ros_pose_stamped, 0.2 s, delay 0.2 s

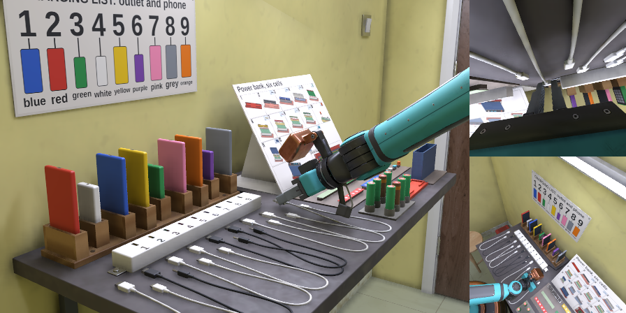R 656 -75 26, 82 13 -56, -15 99 0, 15. Base. Camera -55 753 384, 71 -67 -23, -69 -73 -1
pose: {position: {x: 0.6562, y: -0.0746, z: 0.0263}, orientation: {x: -0.067, y: 0.880, z: 0.036, w: 0.468}}
gripper: {position: 0.0147}
base: {forward: 0.0000, left: 0.0000, turn_left: 0.000}

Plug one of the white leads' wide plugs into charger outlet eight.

pose: {position: {x: 0.6586, y: -0.0644, z: 0.0517}, orientation: {x: -0.166, y: 0.910, z: 0.068, w: 0.374}}
gripper: {position: 0.0002}
base: {forward: -0.0002, left: 0.0002, turn_left: 0.000}
